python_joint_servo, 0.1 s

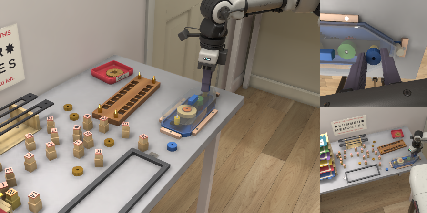R joints 60 108 -79 126 -69 87 41, 608 44 59, 0 0 -100, 45 -89 0, 23. Torso joints 486. Camera 60 888 602, 55 -65 -53, -74 -67 5
arm.servo_j([1.046, 1.892, -1.383, 2.205, -1.207, 1.525, 0.717])
arm.gripper.move(0.023)
torso.move(0.486)

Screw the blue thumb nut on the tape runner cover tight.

arm.servo_j([1.045, 1.896, -1.386, 2.204, -1.206, 1.523, 1.214])
arm.gripper.move(0.014)
